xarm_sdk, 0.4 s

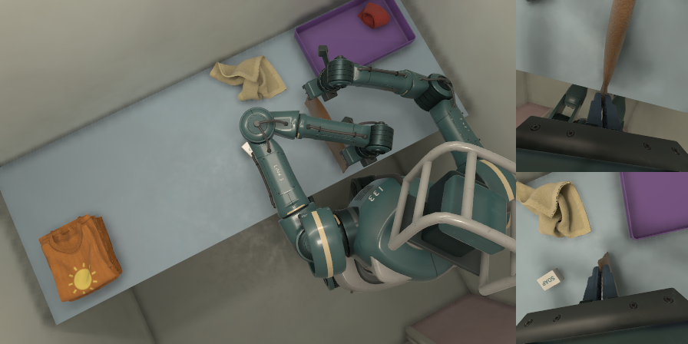R 468 78 950, 15 13 -98, 21 -97 -10, 5. L 244 27 951, -2 10 -99, 21 -97 -10, 5. Base. Camera 129 351 2061, 13 -4 -99, -25 -97 0
right.set_servo_cartesian([467.5, 78.3, 950.2, -174.4, -10.0, 11.0])
right.set_gripper_position(37)
left.set_servo_cartesian([244.3, 26.7, 951.4, -174.2, -0.1, 11.9])
left.set_gripper_position(37)
base.move(0.0, 0.0, 0.0)

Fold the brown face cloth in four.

right.set_servo_cartesian([474.9, 44.3, 918.5, -168.4, -10.1, 9.7])
right.set_gripper_position(36)
left.set_servo_cartesian([251.8, -6.3, 918.3, -168.7, -0.3, 12.0])
